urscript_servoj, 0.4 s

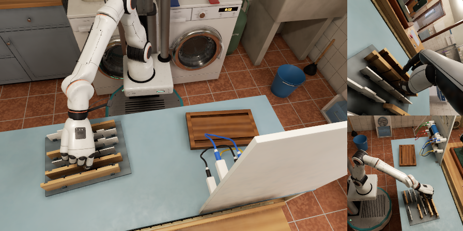R joints 25 11 100 12 31 -65, 677 -245 892, 12 -32 -94, 98 19 6, 6, tips 22 45 176, 30 88 178, 8 57 91, -14 53 83, -31 54 77. Torso joints 313. Camera 1043 23 1733, -54 11 -84, 13 99 5
servoj([0.4278, 0.1850, 1.7431, 0.2165, 0.5467, -1.1260])
rq_move(244)
set_thumb([0.022, 0.045, 0.176])
set_index([0.030, 0.088, 0.178])
set_middle([0.008, 0.057, 0.091])
set_ring([-0.014, 0.053, 0.083])
set_little([-0.031, 0.054, 0.077])
set_torso([0.313])

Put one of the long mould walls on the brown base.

servoj([0.4285, 0.1976, 1.7675, 0.2594, 0.5034, -1.1501])
set_thumb([0.021, 0.045, 0.176])
set_index([0.030, 0.089, 0.178])
set_ring([-0.014, 0.054, 0.084])
set_little([-0.030, 0.054, 0.077])
